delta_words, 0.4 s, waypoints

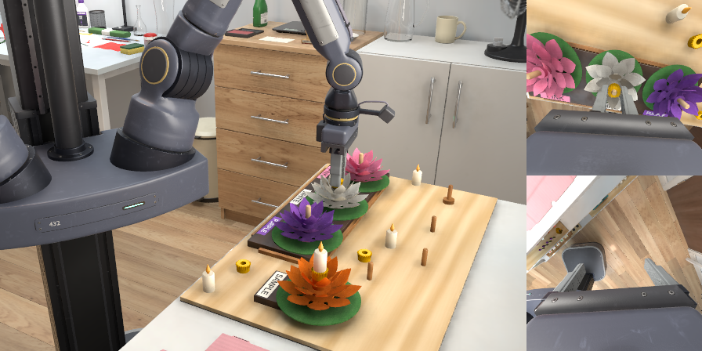R -522 302 523, 0 100 0, -87 0 -49, 110. L 151 499 1074, 0 100 0, -36 0 -93, 22. Base. Camera 585, 0 42 91, 100 0 0

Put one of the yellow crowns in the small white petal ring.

L down 4 tipaway 0 open 15 B500500500
